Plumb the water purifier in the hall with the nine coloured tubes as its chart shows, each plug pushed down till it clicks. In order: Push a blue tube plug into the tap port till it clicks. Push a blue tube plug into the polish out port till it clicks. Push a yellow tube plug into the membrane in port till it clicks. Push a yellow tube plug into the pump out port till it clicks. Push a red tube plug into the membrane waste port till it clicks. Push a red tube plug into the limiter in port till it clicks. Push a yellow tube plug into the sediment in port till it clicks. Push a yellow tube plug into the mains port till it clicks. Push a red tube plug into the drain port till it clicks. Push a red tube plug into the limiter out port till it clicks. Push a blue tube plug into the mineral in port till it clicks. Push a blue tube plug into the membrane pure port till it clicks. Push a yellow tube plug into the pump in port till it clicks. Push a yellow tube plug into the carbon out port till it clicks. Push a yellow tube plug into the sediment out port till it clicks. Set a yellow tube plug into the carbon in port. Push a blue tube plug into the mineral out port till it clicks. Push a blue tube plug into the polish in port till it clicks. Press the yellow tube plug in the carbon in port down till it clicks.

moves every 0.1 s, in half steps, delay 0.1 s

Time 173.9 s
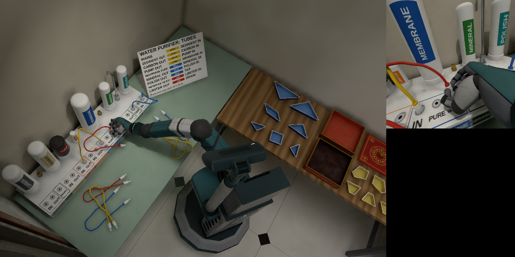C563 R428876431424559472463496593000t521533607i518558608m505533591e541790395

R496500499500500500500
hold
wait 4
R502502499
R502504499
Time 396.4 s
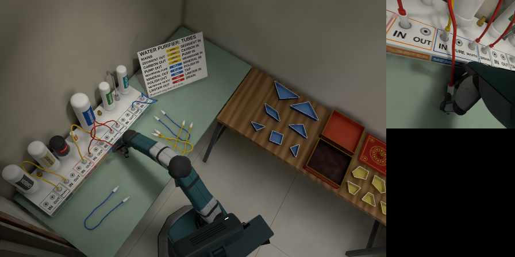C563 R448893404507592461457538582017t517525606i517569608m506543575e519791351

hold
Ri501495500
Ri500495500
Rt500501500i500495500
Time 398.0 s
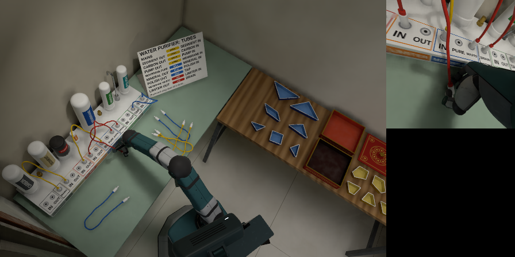C563 R448893404507592461457538582002t518533606i519557607m506544568e519791351

Rm499497504
Rm499498504
Rm499498505
Rm500498504
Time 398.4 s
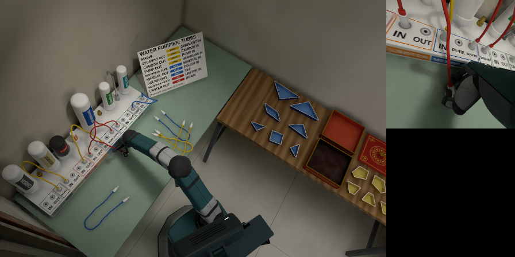C563 R448893404507592461457538582001t518533606i519557607m506541570e519791351

Rm500498504
Rm500498504
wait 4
Rm500498504
hold
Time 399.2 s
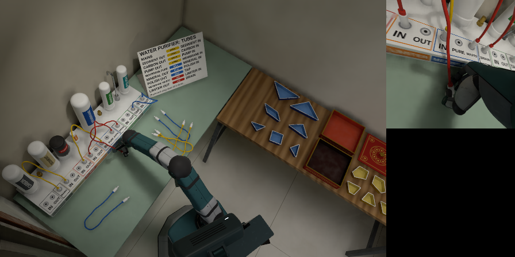C563 R448893404507592461457538582000t518533606i519557607m506538576e519791351

Rm500498504
Rm500499505
Rm500499505
Rm500499505
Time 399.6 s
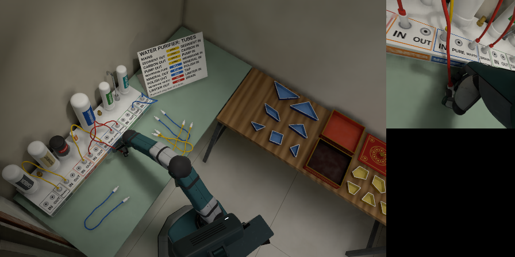C563 R448893404507592461457538582000t518533606i519557607m506535582e519791351

hold
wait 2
R500494500m500499505
R500488500
R500476500m500500505
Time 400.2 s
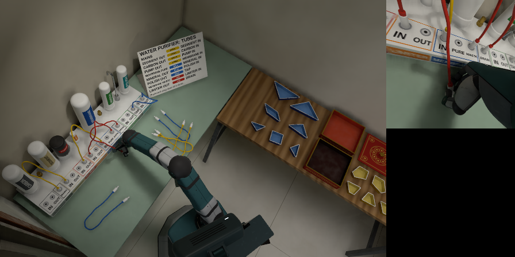C563 R448892404507592461457538582000t518533607i519557607m506533586e519791351

R500466500501500502500m500502507
R499460498504504507500m500503508
R498462494506510513500m499504508
R496462493509512518500
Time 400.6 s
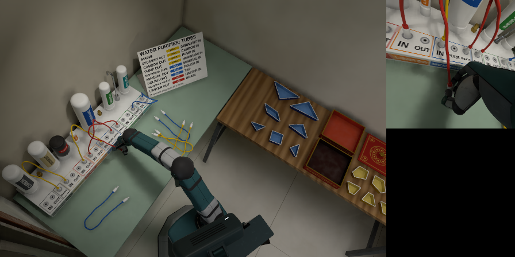C563 R448885404503593463457535583000t519533607i519557608m506532589e521788349

R493464491510514520500
R493464490509514523500
R488464489508512521500
R481462485508510521500
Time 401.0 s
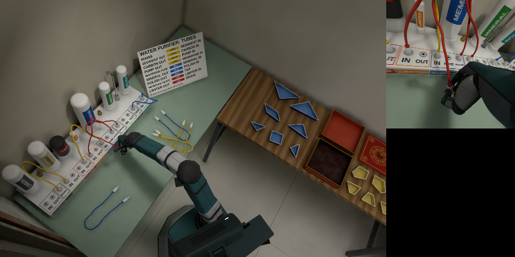C563 R446877402485594469462523589000t520533607i519557608m505533592e527782343

R474460482506508521500
R469460480506506521500
R463462481506504521500
R460474484504504520500
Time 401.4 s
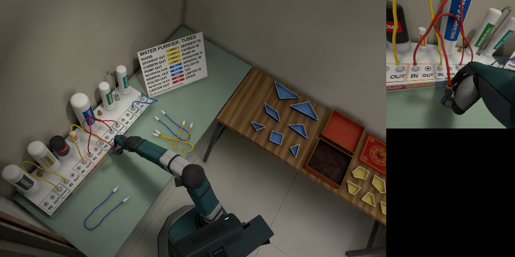C563 R439869399469592475464513592000t520533607i519557608m505534592e531779338

R459484489504504520500
R457496496504506522500
R456504498502506522500
R452510499502506522500
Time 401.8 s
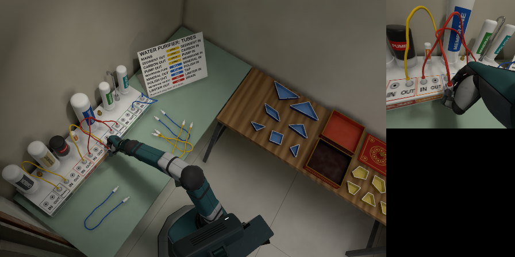C563 R429866397454586480466504594000t520533607i519557608m505534592e529779337

R451512502502504520500
R454512505501504518500
R457512508502502514500
R460512512500500508500
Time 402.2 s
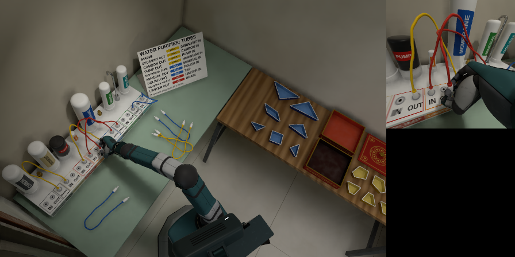C563 R419868398443580482469499595000t520533607i519557608m505534592e525782339

R461514515499500504500
R466516518
R472518518501500502500
R480522516
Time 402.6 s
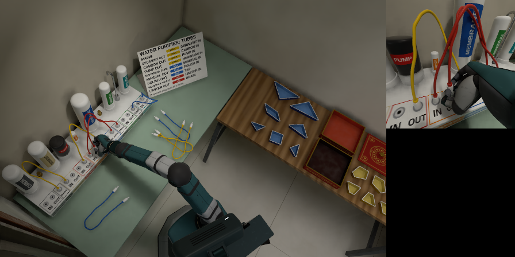C563 R411871402441579482469498595000t520533607i519557608m505534592e518787342

R487522512
R491514507
hold
hold
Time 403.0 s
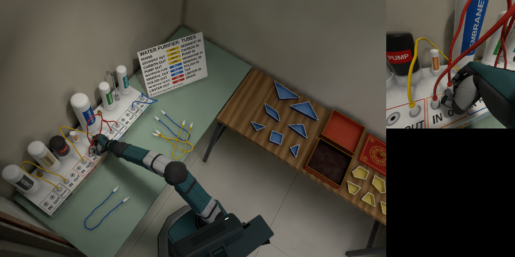C563 R409875404441579483469498595000t520533607i519557608m505534592e515791345

R499502498
hold
hold
hold
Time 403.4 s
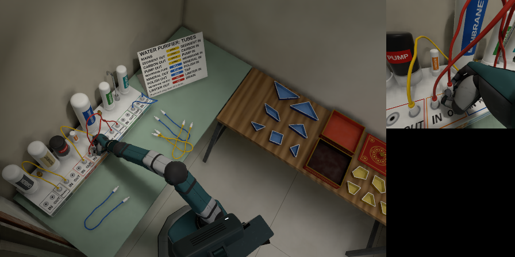C563 R409874404441579483469497595000t520533607i519557608m505534592e515791345

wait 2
R497512497
R497518497
R499520496
R499516496
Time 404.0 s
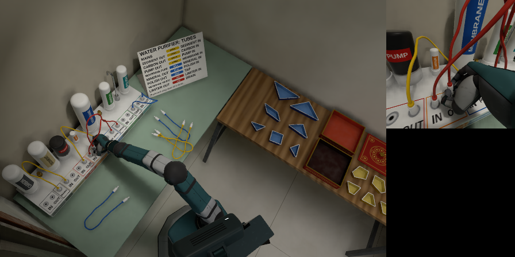C563 R409876404441579483469497595000t520533607i519557608m505534592e514791345

hold
hold
hold
hold
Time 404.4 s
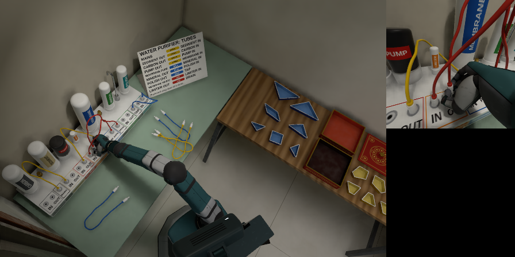C563 R409877404441579483469497595000t520533607i519557608m505534592e514792346

hold
hold
R498512494
R500514494
R500514494
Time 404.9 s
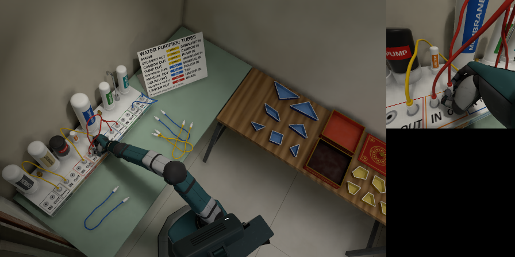C563 R409877404441579483469497595000t520533607i519557608m505534592e514792346

R498512494
R496512495
R496514495
R498514494
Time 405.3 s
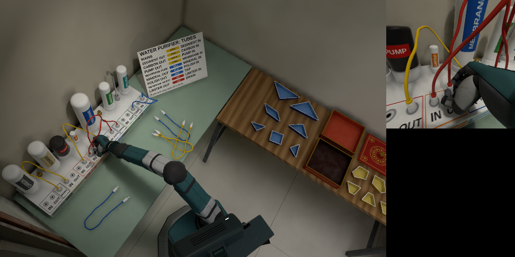C563 R409878404441579483469496595000t520533607i519557608m505534592e514792346

R498514492
R498516492
R498518492
hold
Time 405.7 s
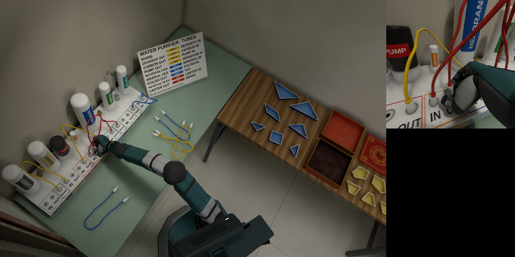C563 R409878404441579484469496595000t520533607i519557608m505534593e514792346

hold
hold
hold
hold
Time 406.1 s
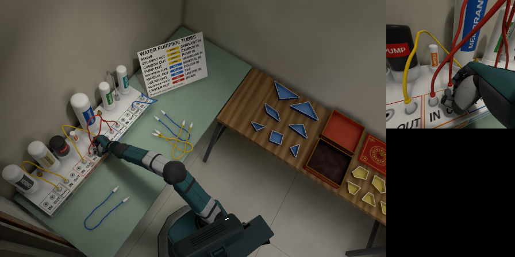C563 R409879405441579484469496595000t520533607i519557608m505534593e514792346

hold
R499516490496500499500
R501516489503494495500
R504518491510488491500
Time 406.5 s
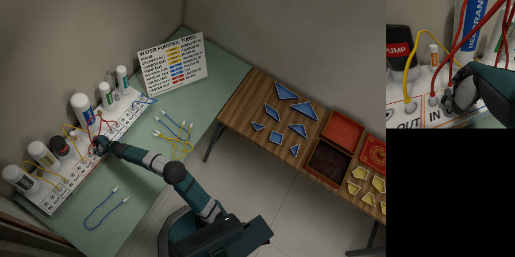C563 R410879404442580484467494594000t521533607i519557608m505534593e514792346

R504516491509488487500m501499495
R502516491506488486500m502498493
R500514494506488484500m503497492
R500514494506488486500m501500497
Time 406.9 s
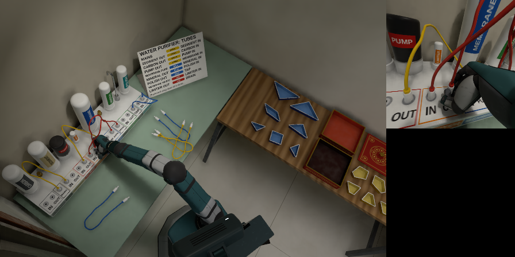C563 R410880404450585486458490590000t521533607i519557608m506533588e514792346

R502514493506488486500m500501501
R502514493504488486500m499501503
R500512494504492491500
hold
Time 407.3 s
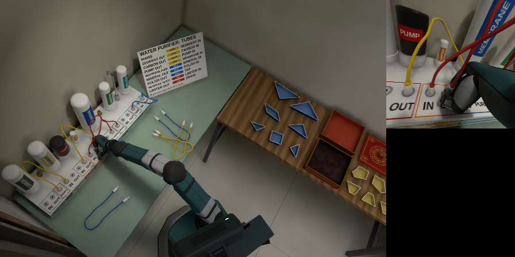C563 R411880404459590488450489586000t522533607i519557608m506532588e513793346

hold
R501512496
hold
hold
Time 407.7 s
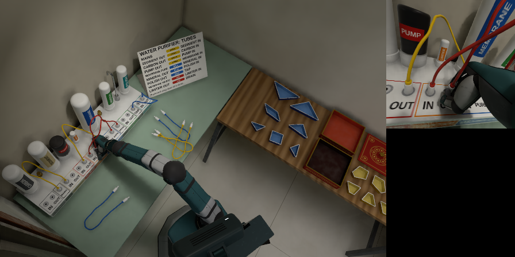C563 R411880404459590488450489586000t522533607i519558608m506532588e513793346

hold
R498518492499498498500t496504498i501497499m500511486
R497526490502496499500t497511495i502491496m500510485
R500530492t498517491i503485491m500507487
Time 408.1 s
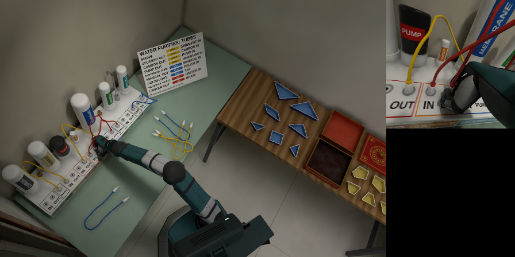C563 R411881404459590488449488585000t521533606i519558608m506537579e513793346

R500530494t499518490i503483490m500501495
R500528494498500499500m500500497
R501528496498500499500m500500497
Rm500500497
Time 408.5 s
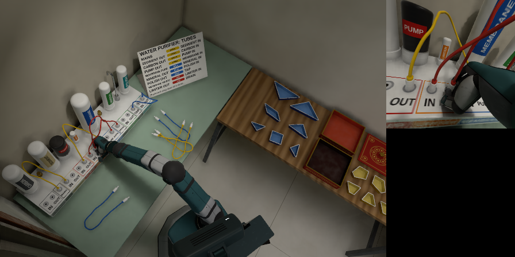C563 R411883404458590489448486585001t520534606i518559608m506541570e512793346

hold
Rm500500497
hold
hold
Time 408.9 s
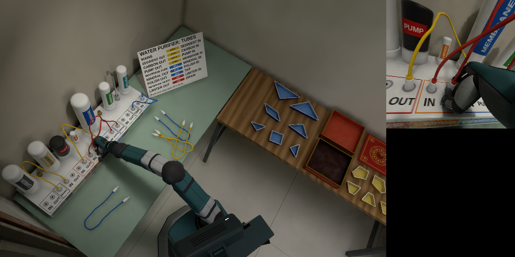C563 R411883404458590490448486584000t520535606i518559607m506541567e512794347

R503520495m500501498
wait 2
Rm500501499
hold
R502524493500500500500
R502528491503498503500m500502499
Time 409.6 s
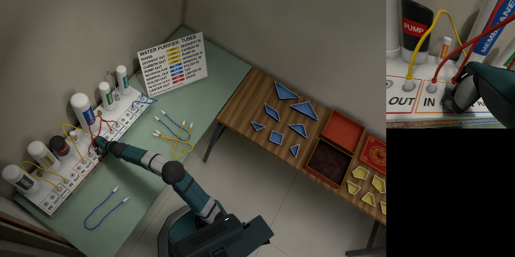C563 R411883404458590490448486584001t521535606i518558607m506543564e512794347

R502532491
R504536491
R502538491498500499500
R502538493
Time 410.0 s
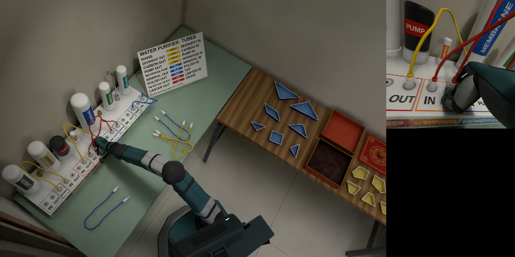C563 R411883404457590492448483583001t521536605i518559608m506545563e512794347

R502538493
R502538491
R500538492
R498538494
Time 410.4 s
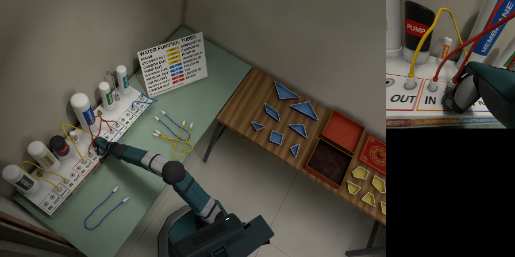C563 R411883404457590491448483584000t520537605i518560608m506545563e512794346

R499538496
R499538498
R501538498
R503538497
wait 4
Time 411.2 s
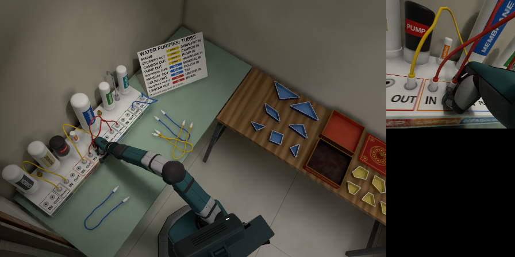C563 R411883404457590491448483584000t520537604i518560607m506545563e512794346

R503538497
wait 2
R501528496t500512494i503484492
R501520496t499504500i502492496m500499505
R501518496t498495502i500502499m500500506
R501518496500500500500t498493501i499506500m500498508
R499514496498500499500t497489502i498506500m500500509
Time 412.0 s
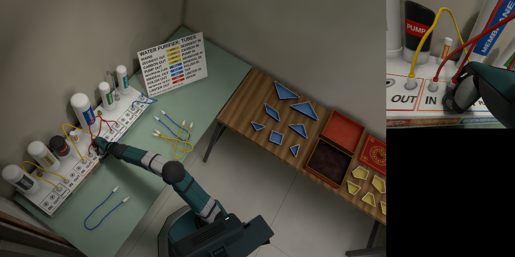C563 R411883403457590491448484584001t520537605i518563607m506544568e512793346

R499512498495502497500t497488502m500500508
R502510499495504497500t497486503i499501500m500502506
R502508501496504499500t498487503i500499500
R502506499496504499500t498488502
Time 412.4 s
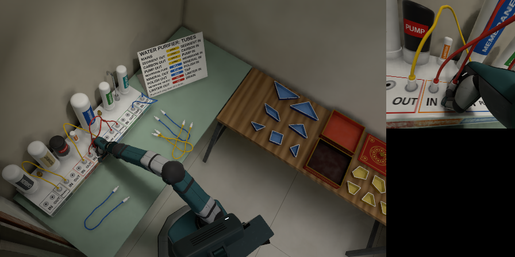C563 R410883403458590488449488585009t518532605i517567608m506543576e512793346

R502504499493504498500t498490502
R500500500493504498500
R500498500493504498500t498495502m499500500
R500496500493504498500m500500499
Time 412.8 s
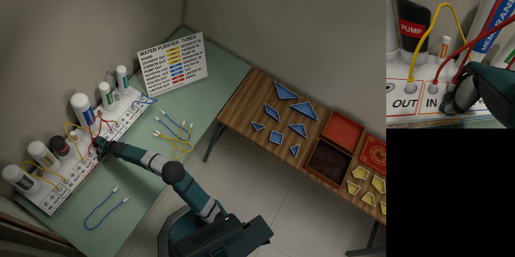C563 R411882403459590485451492587019t517522607i517566608m506544577e512794346

R500494500493504498500t499501500m500500499
R498492501493504498500t501505499m500500498
R498492501493504498500t501507498
R498490501493504498500t501506499m500500499
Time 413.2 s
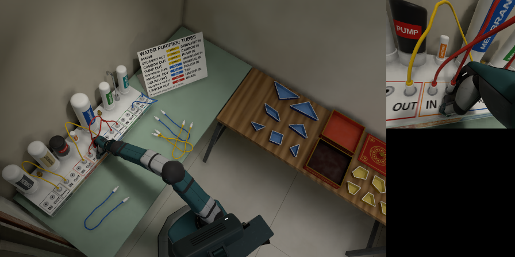C563 R411882403460590483454497589018t516522607i517566608m506544576e512794346

R498490501493504498500
hold
hold
R498496499
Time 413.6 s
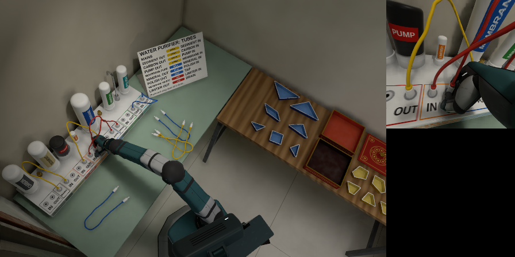C563 R411881403461590480456501590012t517528606i517566608m506543574e512794347

hold
Ri500498500
Rt501502500i501495500
Rt501503500
Rt501504500i501495500
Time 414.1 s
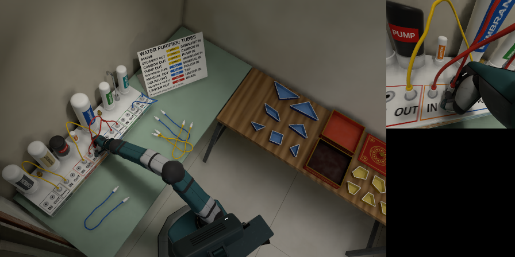C563 R410880403461590480456501590010t517529606i518563608m506543574e512794347

Ri500495500
Rt500503500i499500500
Rt500503500i500501500
Rt499501500i500499499
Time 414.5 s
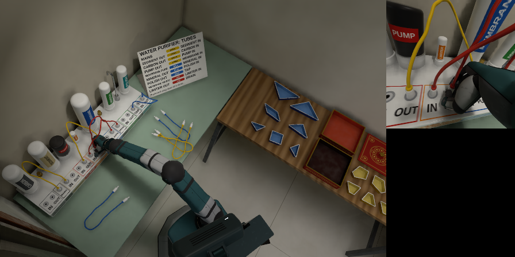C563 R410880403461590480456501590004t518533606i518561608m506543574e512794347

Rt500505497i501492496m500500498
Rt501511494i502486493m500500497
Rt502515491i504483490m500500497
Rm500500497
Ri504483490m500500497
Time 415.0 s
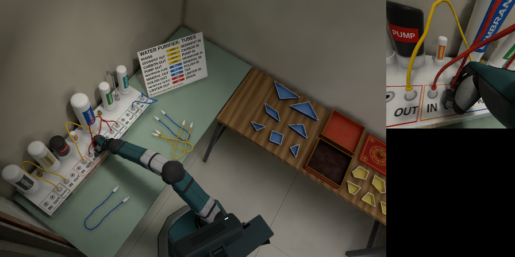C563 R410880403461590480456501590003t518534606i518559608m506543571e512794347

Rt502515491m500500497
Rt502516491m500500497
Ri504482490m500500497
R501502498502498501500
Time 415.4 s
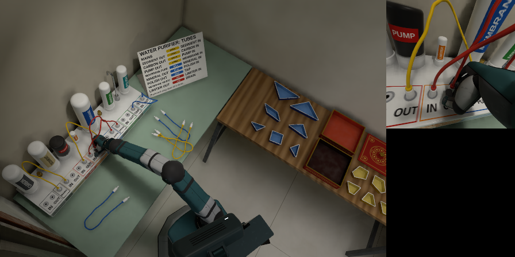C563 R410880404461590480456501590002t518534606i518559608m506543567e512794347

R501512496510494505500i504482489m500501498
R500522494512492507500
R502530493507494504500
R502534493m500501498
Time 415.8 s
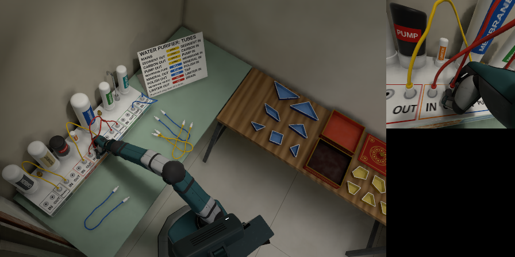C563 R410881404458589484453493588003t519534606i518559608m506544564e512793346

R503532495
R503534495
R502532493497500497500
R502530491
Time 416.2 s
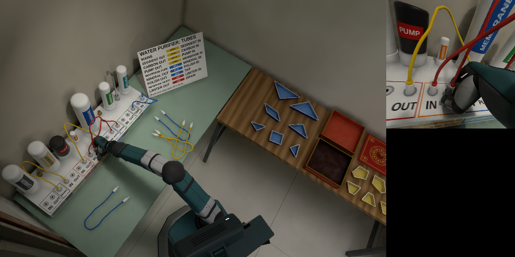C563 R410882404457589486452491587002t521535605i518559608m506545563e512794347

R502524491
R501524496
R501524498
R504524499
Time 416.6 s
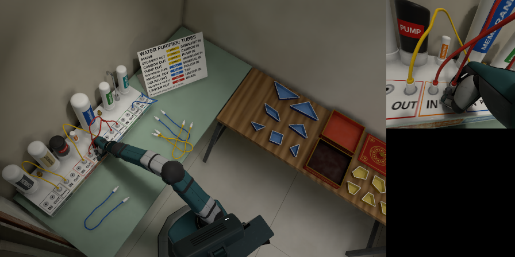C563 R410883404458589486452491587001t522536604i518559608m506545563e512794347

hold
R505522496
hold
hold
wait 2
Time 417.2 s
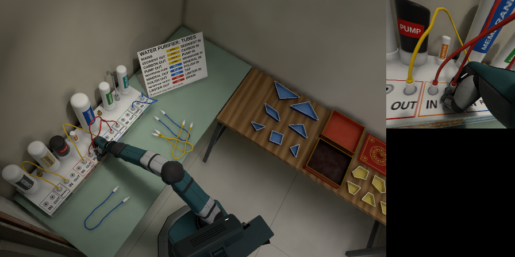C563 R410883404458590486452490587001t522536605i518558608m506545562e512794347

hold
R505512496
R505504496
R505504496496502499500
R505504496
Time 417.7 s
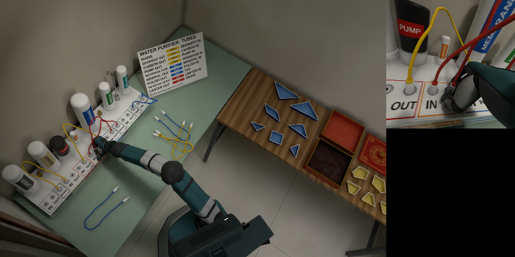C563 R410883404458590486452491587000t522536605i518558608m506545562e512794347

hold
R505504495
hold
hold
hold
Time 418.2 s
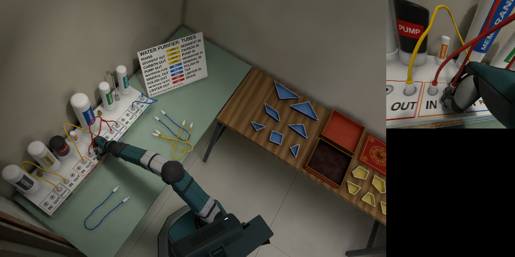C563 R410883404458590486452492587000t522536605i518558609m506545562e512794347

hold
Rt498513493i503484490m500500501
Rt497504499i501494495m500499505
Rt496494501i499505498m500499509
Rt496490501i499509499m500500508
Rt495489501i499509499m500500505
Ri499507500m500500504
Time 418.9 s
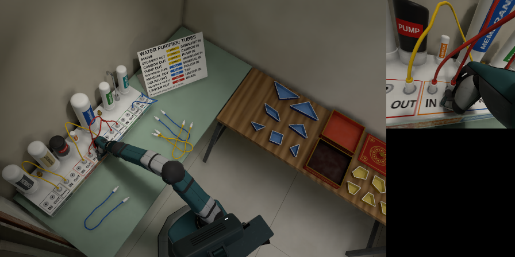C563 R411883404458590485452492587010t519530606i518565607m506544571e512794346

R497504497i499502500m500500506
Rm500501506
R497498497
R499488498i500499500
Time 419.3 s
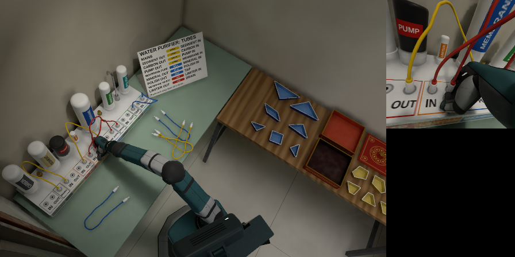C563 R411883404458590485452492588015t517526606i517569608m506543577e512793346

R501478502
R501470504
R503464503t501501500m499500500
R507460502500502500500m499500499
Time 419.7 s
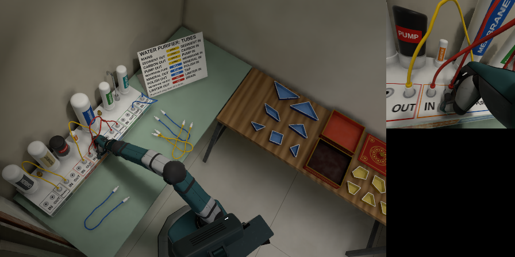C563 R411878404458590485453492588016t516525606i517568608m506544577e514791345

R515462496
R524466489m500500498
R536474479
R546480472m501500498
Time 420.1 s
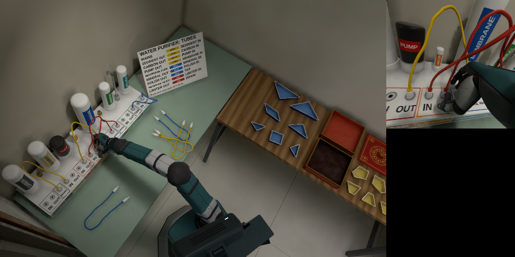C563 R415871403458590485453492588015t517526606i517568608m506544576e518788343

R555482468
R562482463
R564484461
R563486459
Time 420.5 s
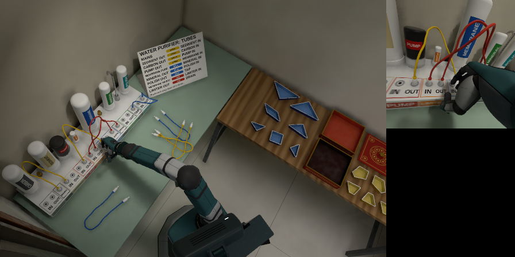C563 R429867394458589486454492588015t517526606i517568607m507544574e530778335

R552492456499498498500
R538496452501494496500
R521502444501486489500
R510506439503478482500
